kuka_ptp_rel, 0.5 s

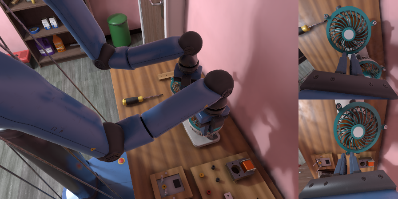R joints -16 15 93 0 -108 93, 506 -94 156, 0 0 -100, 97 23 0, 14. L joints -18 11 100 0 -110 -94, 475 86 162, 0 0 -100, 93 -37 0, 15. Torso joints 794. Base. Camera 319 -440 768, 1 64 -76, 99 -11 -8

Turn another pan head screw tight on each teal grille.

R: PTP_REL {A1 -0.88, A2 3.10, A3 -0.69, A4 0.29, A5 -2.43, A6 -53.27}
L: PTP_REL {A1 2.90, A2 2.51, A3 -0.53, A4 -0.08, A5 -1.78, A6 51.87}
